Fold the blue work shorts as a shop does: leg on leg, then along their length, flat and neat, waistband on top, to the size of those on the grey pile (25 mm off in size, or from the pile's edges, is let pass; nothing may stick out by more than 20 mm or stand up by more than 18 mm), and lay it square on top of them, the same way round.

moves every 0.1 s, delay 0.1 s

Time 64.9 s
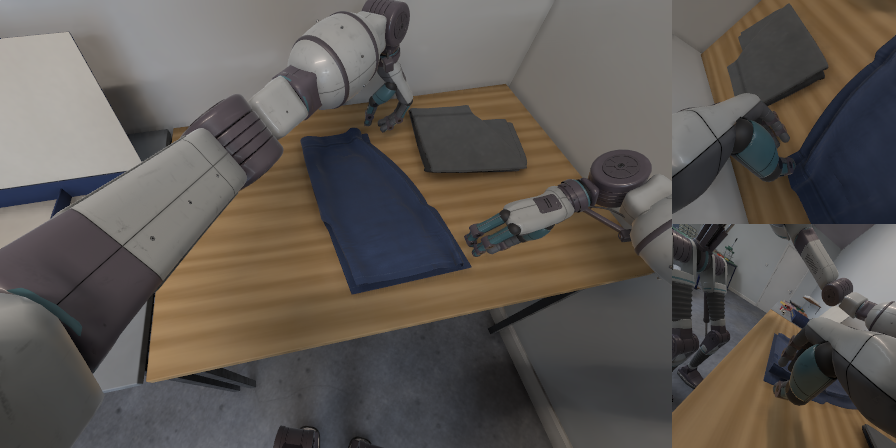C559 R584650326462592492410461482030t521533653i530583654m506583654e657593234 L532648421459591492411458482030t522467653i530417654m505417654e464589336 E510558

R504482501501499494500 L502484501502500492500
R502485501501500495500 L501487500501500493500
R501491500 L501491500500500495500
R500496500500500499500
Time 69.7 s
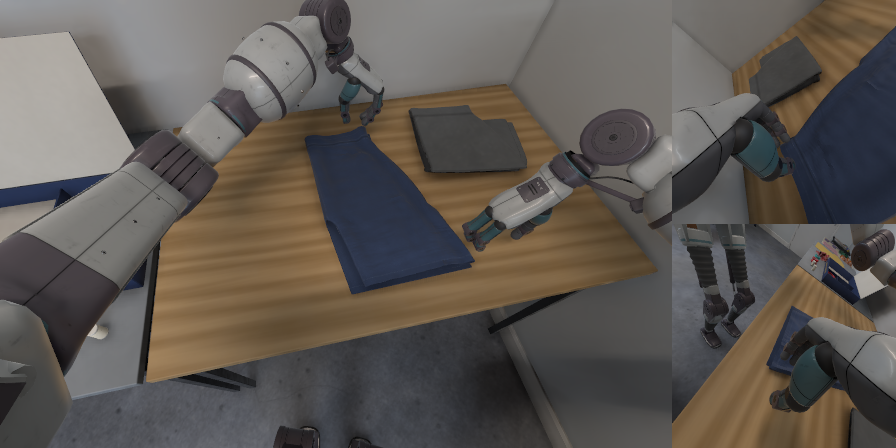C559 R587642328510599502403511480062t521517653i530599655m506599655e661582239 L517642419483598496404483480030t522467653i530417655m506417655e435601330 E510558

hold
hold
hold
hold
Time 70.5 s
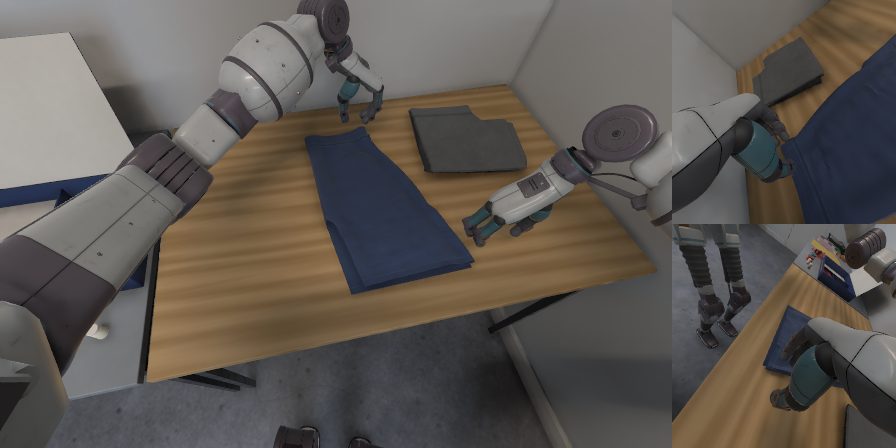C559 R586641329510599502402511486054t521522653i530595654m506596654e661581239 L516641416484599496405484474041t521473653i530411654m506411655e431603328 E510558

R495497509500508501500t500505500i500495500m500497500 L496497486501491500500t500501500i500499500m500499500
R495497510501509501500t500495501i500502501m500500501 L496497484500490499500t500503500i500498500m500498500
R494497511501510500500i500501500 L495497482500489499500
R494497512501510500500t500497500 L495498481501489499500t500503500
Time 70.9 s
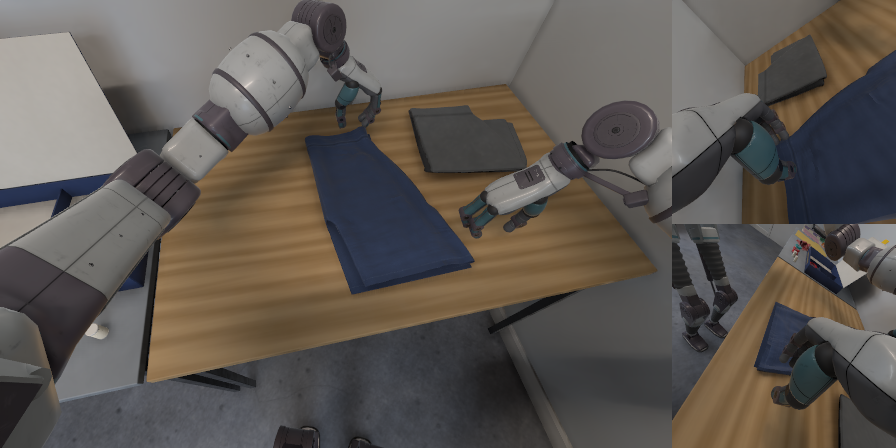C559 R584640333510600501400510498051t522523653i530593655m506595655e661582240 L514640410486599495410485460046t521475653i530409655m506409655e424607324 E510558

R492498513500511501500 L495498479501488499500
R492498514501511501500 L493498478501488499500i500499500
R492499515501512501500 L493498476501487499500
R492499515501512501500 L492499475501487499500
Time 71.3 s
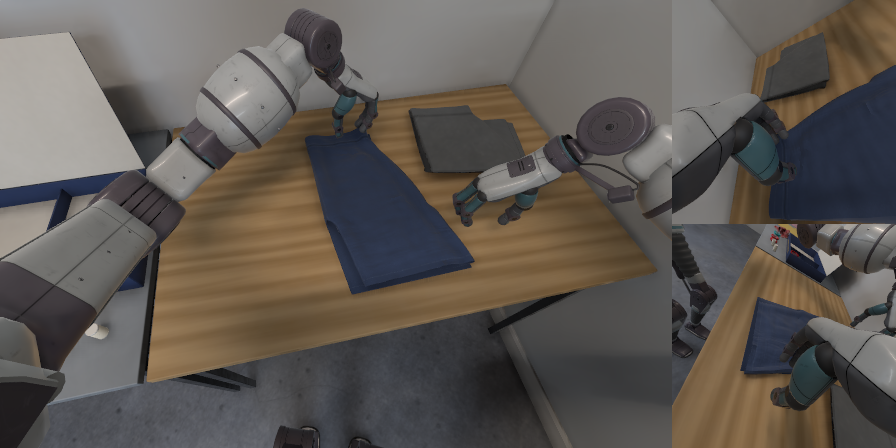C559 R581639339508600500401508514052t522522653i530594654m506595655e660583242 L512639401488599495418487444048t521476653i530408655m506408655e417613317 E510558

R491499516501513501500 L493500474501486499500
R490500517501513501500 L492500473501486499500t500501500m500499500
R490501518501513501500 L492501472501485499500
R490502518501513501500 L491502472501485500500
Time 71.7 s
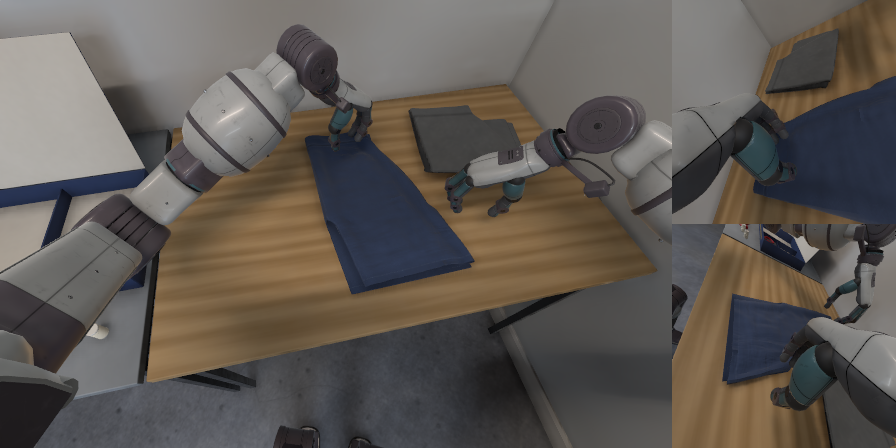C559 R577639346507600499405507532052t522522653i530594654m506595655e658585245 L509639390491599495431490429049t521477653i530408655m506407655e410619309 E510558

R490502518501514501500 L491502472501485500500
R490503518501514500500 L492503472501485499500
R490504518501514500500e495504509 L492504472501485499500
R490504518501513501500 L492505472501485500500i500499500
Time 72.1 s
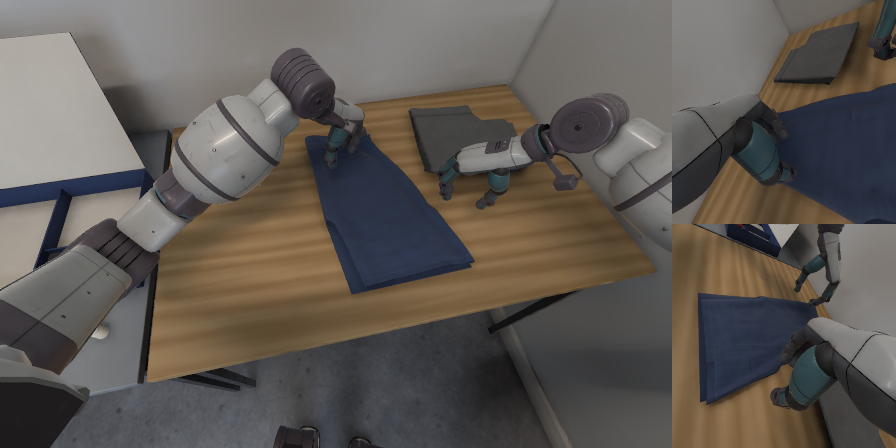C559 R572640353506600498414506550052t522522653i530594654m506595655e655588249 L505640378493600495448492415049t521477653i530408655m506407655e406625301 E510558

R490505517501513501500 L492505474501485500500
R491506516501514501500 L492507475501485499500
R491507515501514501500 L492507477501485499500
R492507514501513500500 L493507478501485500500e498511484
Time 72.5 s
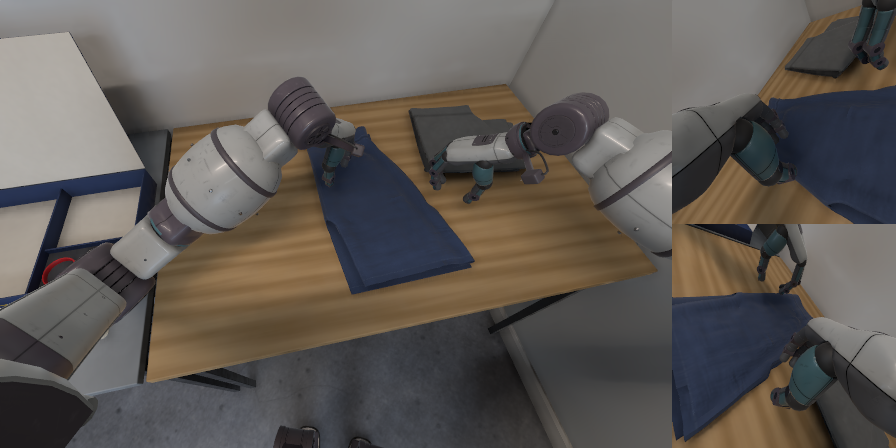C559 R568642360503600498425504566052t522522653i530594654m506595655e652591252 L502642368496600496468495406050t521477653i530407655m506407655e404631292 E510558

R493508512501513500500 L495508481501486500500e500510486
R494509512501512501500 L495509482501486500500t500501500m500499500
R494509510501512501500 L496509484501487500500
R495509509501512500500 L496509486502487500500
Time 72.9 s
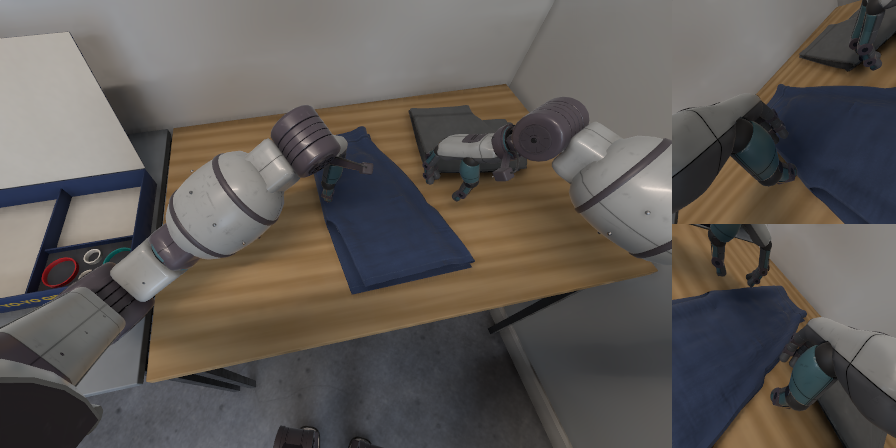C559 R566645365502600498438503578052t522522653i530594654m506595655e649595254 L500645361498600497487497401051t521477653i530407655m506406655e404635286 E510558

R495509507501511500500 L497509488501488500500
R496509507501510500500 L498509489501489499500i500499500
R498509506501509500500 L498509491501489499500
R498510504501509500500 L498510493501490500500
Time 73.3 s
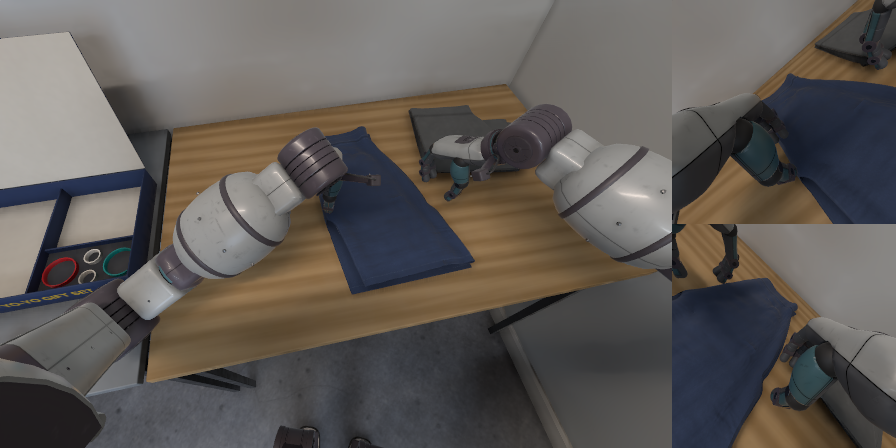C559 R564649368501600499450502587052t522522653i530594654m506595655e647598255 L499649356500600499504499400051t521478653i530406655m506406655e406640280 E510558

R498509503501509500500 L499509495501491500500
R498508503501508501500 L500508496501491500500
R499507502501507501500 L500507497501492500500
R500507501500506500500 L500507498501493500500
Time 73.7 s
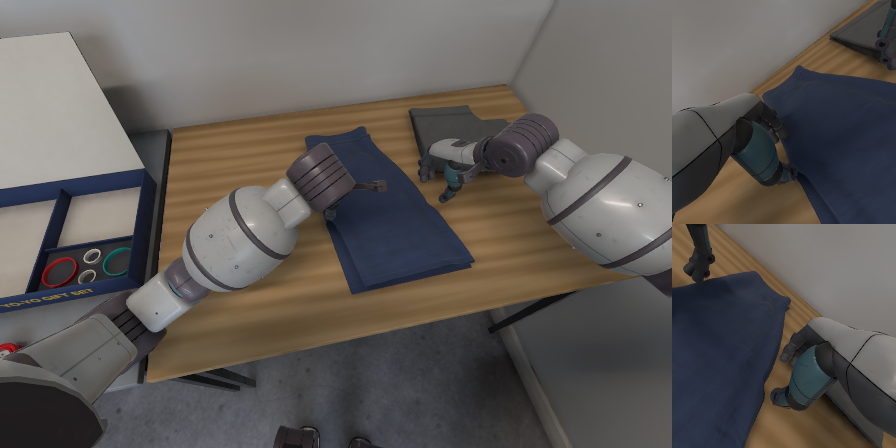C559 R563652369500600500461500592052t522522653i530594654m506595655e645602254 L498652355500600500517500401051t521478653i530406655m506406655e409643276 E510558

R500504501 Le502501500
hold
hold
hold
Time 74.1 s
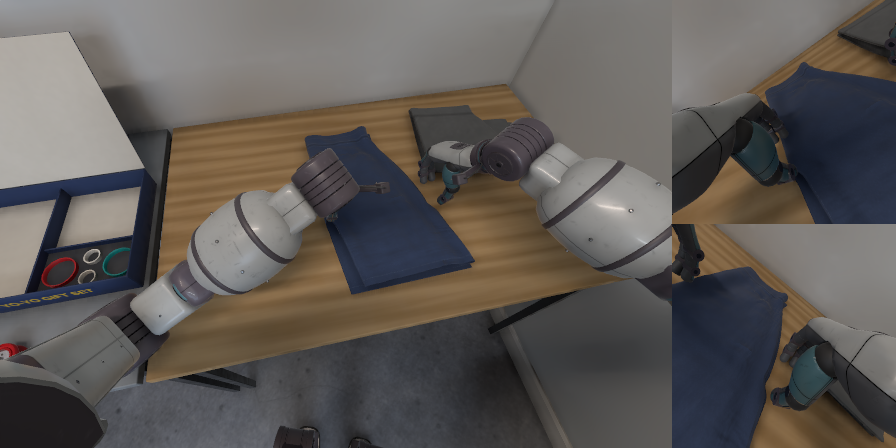C559 R563653369500600499463501593052t522522653i530594654m506595655e644603254 L498653354500600501520501402051t521478653i530406655m506406655e410643276 E510558

hold
Le491491511
Le481481522
L499500501e477474527
Le478473527
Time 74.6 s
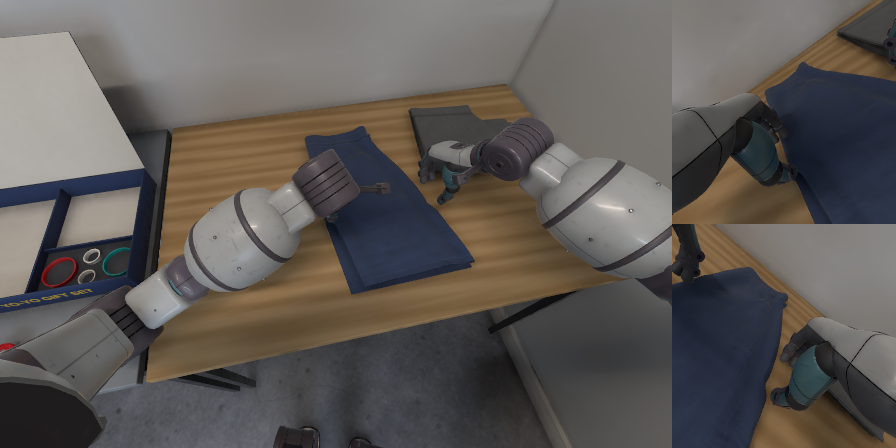C559 R563653369500600500463500593052t522522653i530594654m506595655e644603254 L498653354500600501520501402051t521478653i530406655m506406655e404637283 E510558

Le480473527
Le482473526
Le484471525
Le485470525
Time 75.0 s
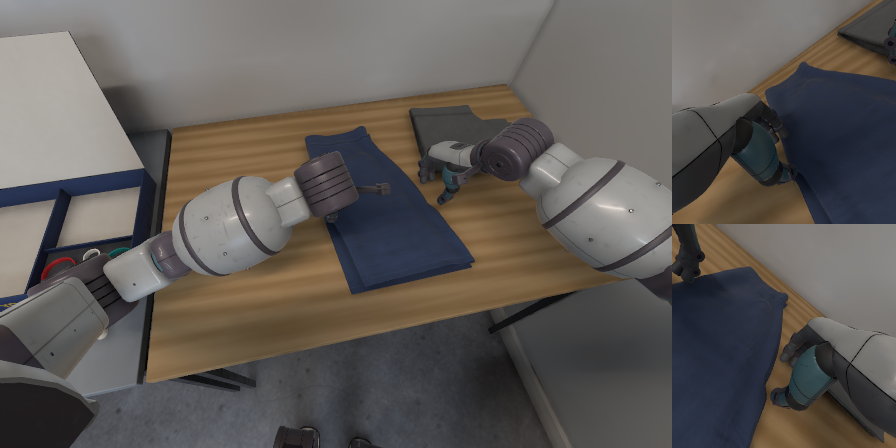C559 R563653369500600499463501593052t522522653i530594654m506595655e644603254 L498653354499600501520501402052t521478653i530406655m506406655e396625294 E510558

L500500500499500499500e487470524
Le489471523
Le490470523
L500500500499500500500e492470522
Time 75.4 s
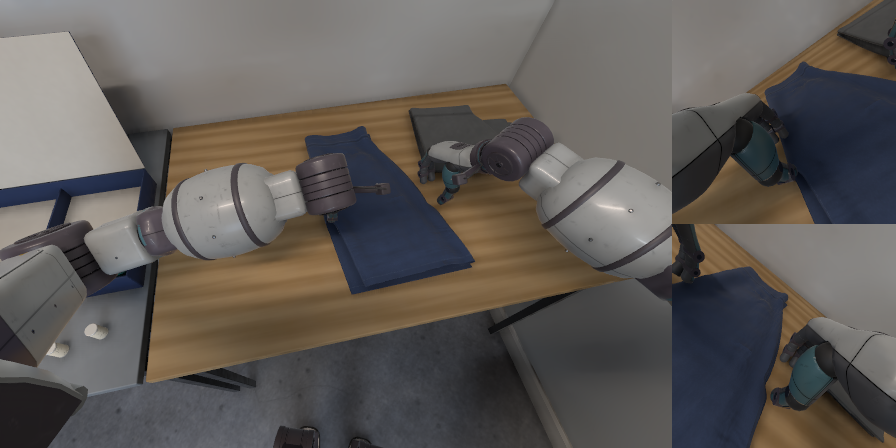C559 R563653369500600500463500593052t522522653i530594654m506595655e644603254 L499653354500600501520501402052t521478653i530406655m506406655e391614303 E510558

Le493469521
L500499500e494469521
Le495469520
Le497469520
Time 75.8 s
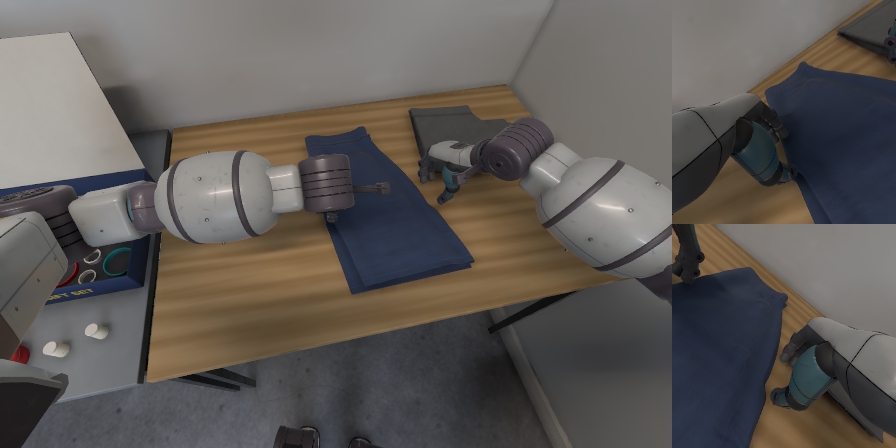C559 R563653369500600499463501593052t522522653i530594654m506595655e644603254 L498654354500600501520501402052t521478653i530406655m506406655e389601312 E510558

Le498468519
Le499476514
hold
hold
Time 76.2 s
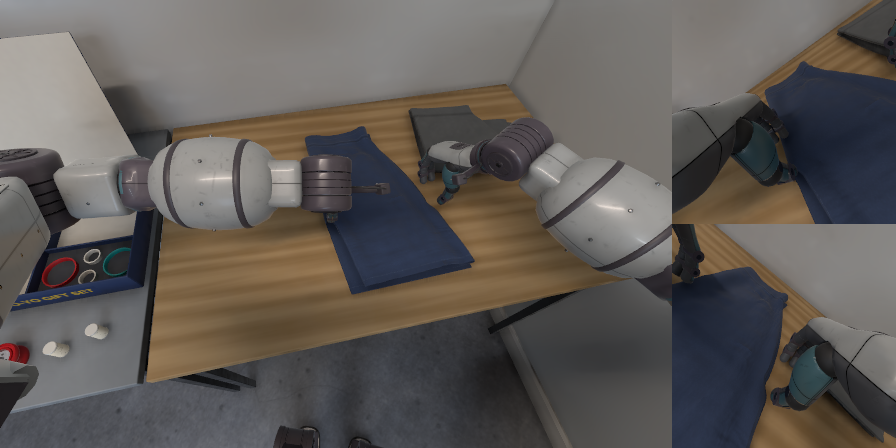C559 R563653369500600500463500593052t522522653i530594654m506595655e644603254 L498654354500600501520501402052t521478653i530406655m506406655e388593317 E510558

hold
hold
R500502500 L500502500
R500505499 L500505500
R500508499501500500500 L500507499501500500500
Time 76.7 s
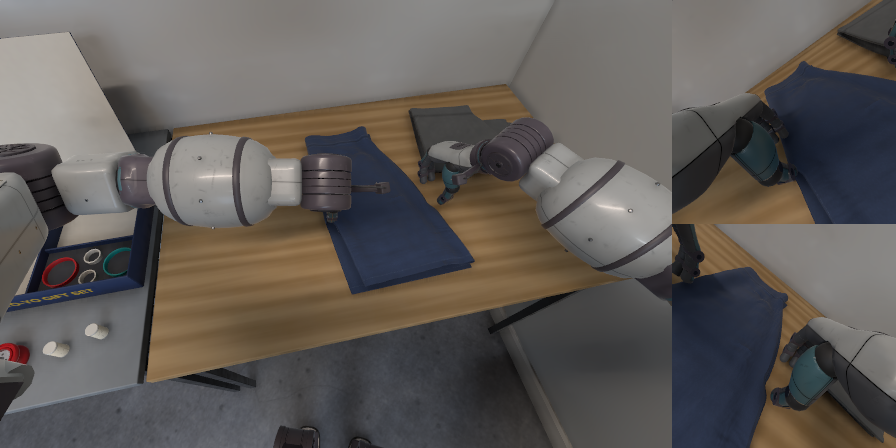C559 R563653369500600500463500593052t522522653i530594654m506595655e644603254 L498654354500600500520500402052t521478653i530406655m506406655e388592317 E510558

R500508500 L500508499
R501509499 L501508499501500500500
R500509499 L501508500501500500500
R500509499 L501508500502500500500
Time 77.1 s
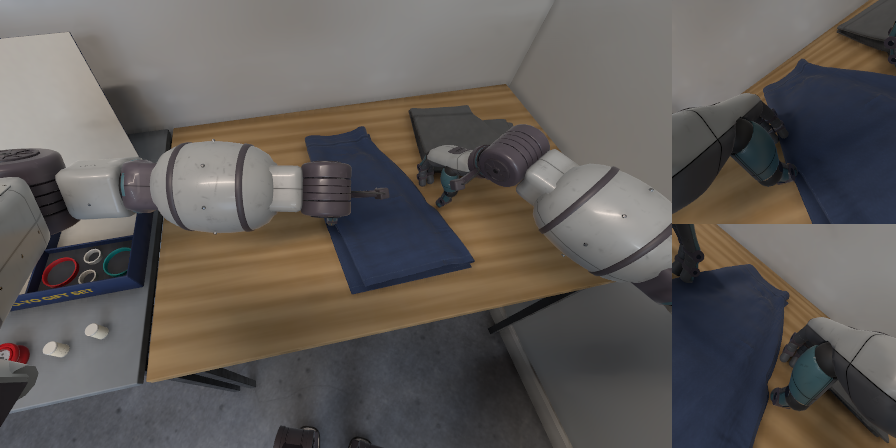C559 R563657369500600500463500593052t522522653i530594654m506595655e644605253 L499657354500600501520501402052t521478653i530406655m506406655e389594316 E510558

R500507500501500500500e501500499 L500508499
R500506500 L500507499501500500500
R500505500 L500506499e502500501
R500505500 L500506500501500500500
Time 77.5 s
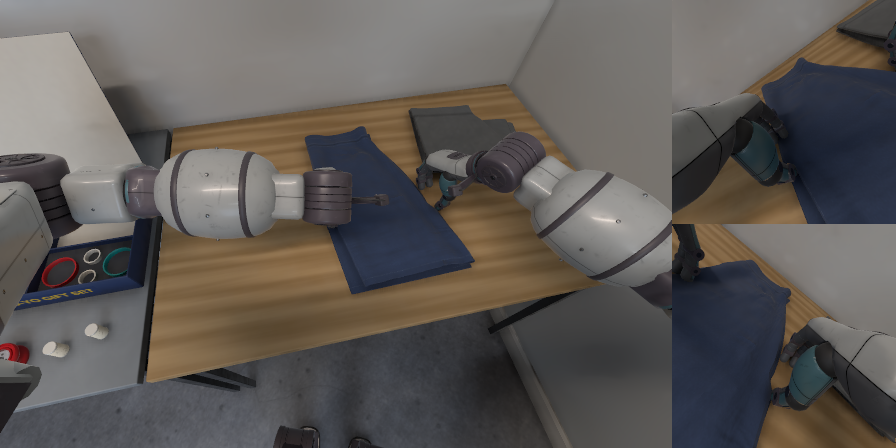C559 R563659369500600502463499593052t521522653i530594654m506594655e644605253 L499660354499600504520504402051t521478653i530406655m506407654e389595316 E510558

R500506500 Lm499498500
Rm500500499 L500503501i499500500
hold
Lm500498501
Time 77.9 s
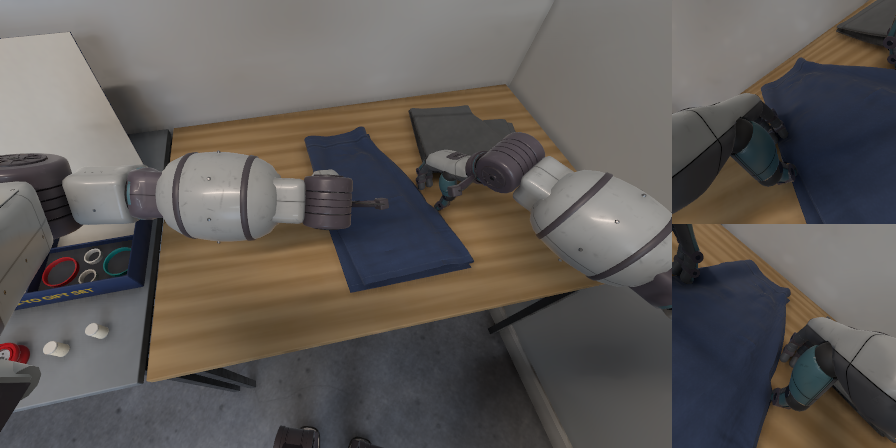C558 R563660370500600501463499593052t521522653i530594654m506594654e644605253 L499661354500600505520505402051t521478653i530406655m505407654e389595316 E510558

Ri500501500
R500505500t500500501m500500501
R500502500 Lm501498501
R500499500i500501501
R500496500 Lt501501500m501497501
R499495500
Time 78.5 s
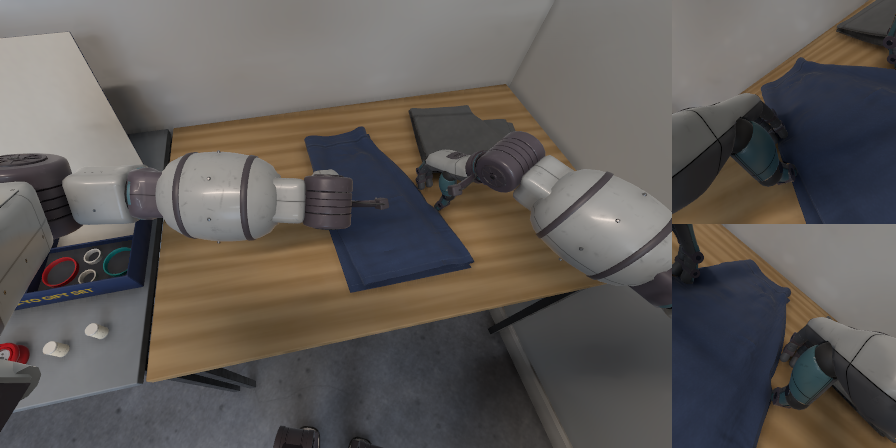C559 R563659369500600501463499593053t521522654i530595655m506594655e644604253 L499661354500600505520505402052t521478653i529406655m506406655e389595316 E510558

R498495500i500499500 Li501500500
R496498499
R495500499 Lm500498500
R494501499
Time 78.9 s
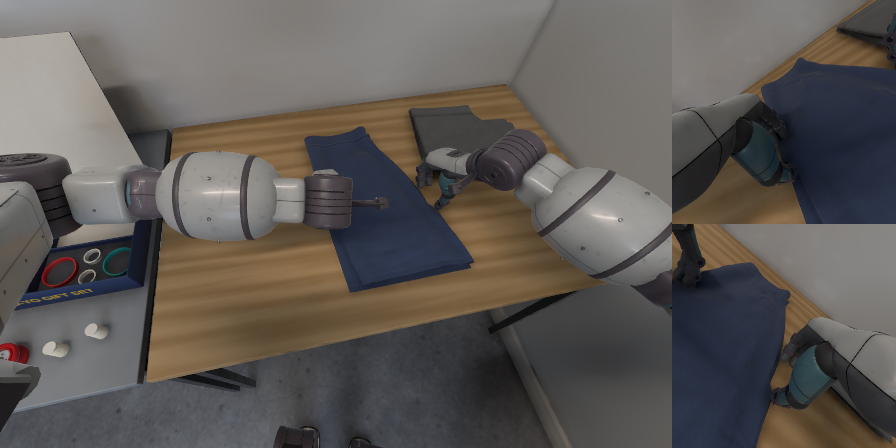C559 R562658369500600501463499593053t521522654i530594655m506594655e644605253 L499661354500600505520505402052t522478653i530406655m506406655e389595316 E510558

R494500499
R494500499
R494500499
R495501499 Li499500500m499499500
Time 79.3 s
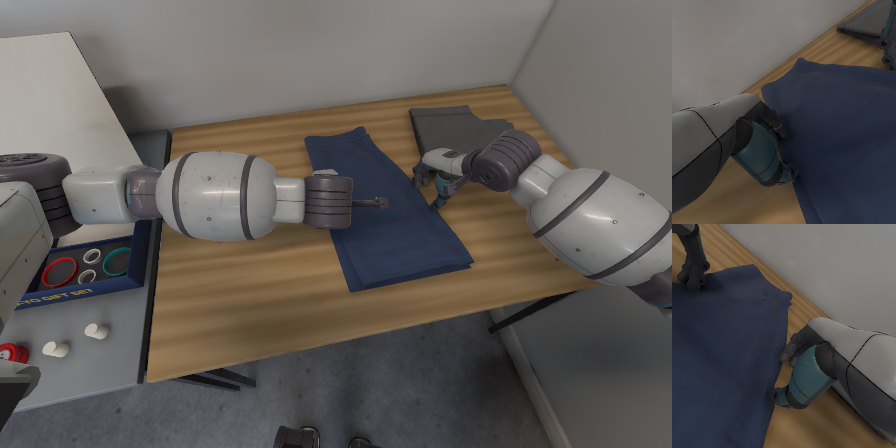C559 R560658368500600501463499593053t521522654i530594655m506594655e643605254 L499661354500600505520505402052t522478653i530406655m506405654e389595316 E510558

R496500499
R497501499
R498500500
hold
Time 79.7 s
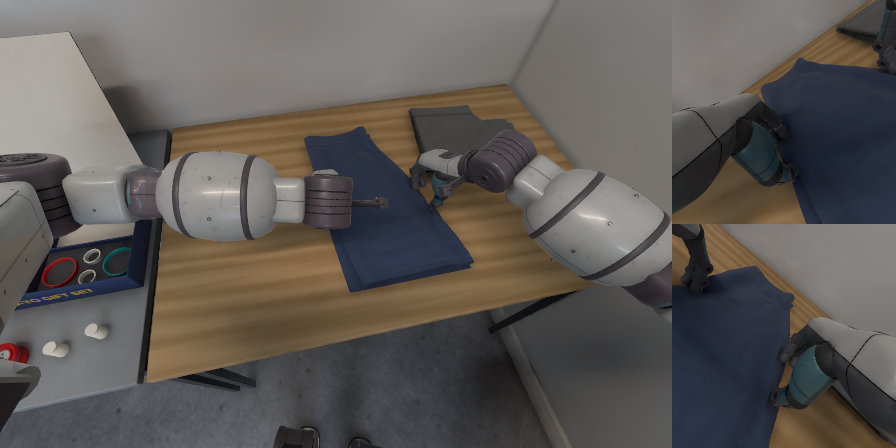C559 R558658368500600501463499593053t521522654i530594655m506594655e642606254 L499661354500600505520505402052t522478653i529406654m505405654e389595316 E510558

hold
hold
R499501500 Lt500500501m501499501
R498502500
R496502499 Li501501501
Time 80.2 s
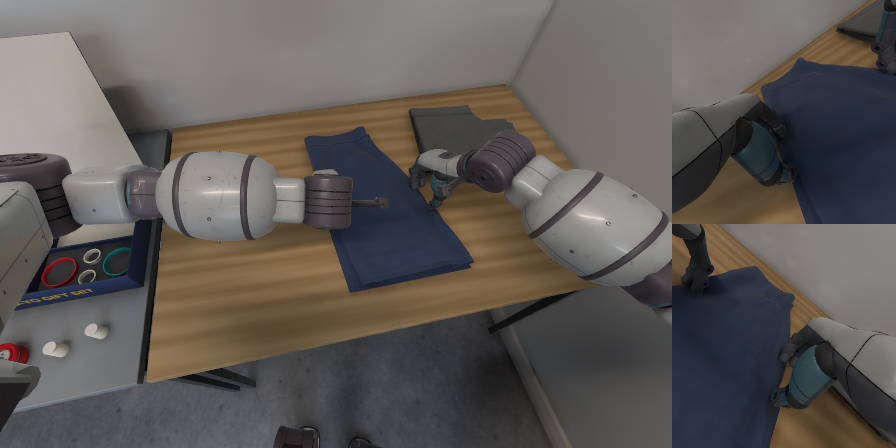C559 R558658368500600501463499593053t521521654i530594655m506594655e642606254 L499661354500600505520505402052t521478654i529406654m506406655e389595316 E510558

R496502499 Lt500501500
R495501499
R494501500t500500499
R494500500i500500499 Li500500499
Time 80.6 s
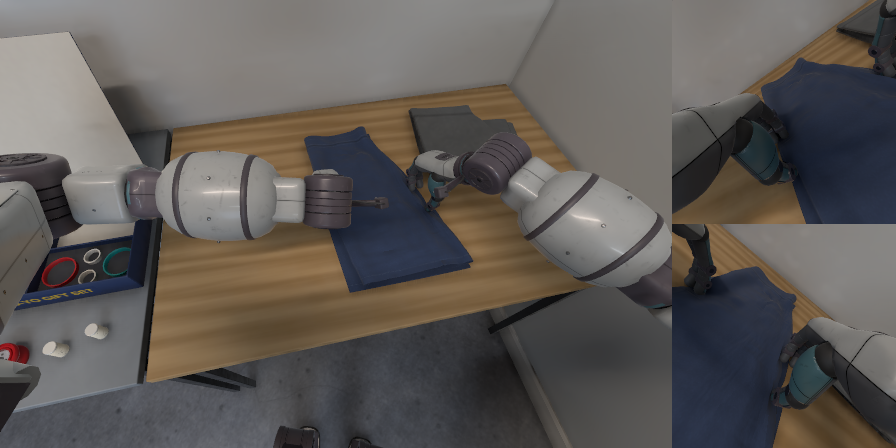C559 R556658367500600501463499593052t521522654i530594655m506594655e641607255 L499660354500600505520505402052t521478654i530407655m506406655e389595316 E510558

R495500499 Lt500501499
R498498500t501500500 Lm500499500
R500498500 Li500499500
R504497501
